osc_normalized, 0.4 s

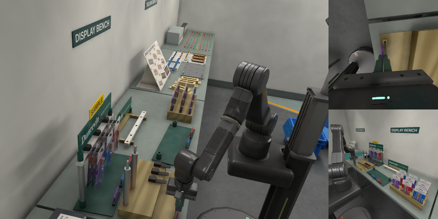R 362 464 48, 0 0 -100, 100 2 0, 3. Base. Camera 333 1250 880, 14 -87 -47, -97 -21 10

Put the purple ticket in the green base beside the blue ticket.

[0.021, -0.285, 0.265, 0.000, 0.000, -0.013, 1.00, 0.000, 0.000, 0.000]
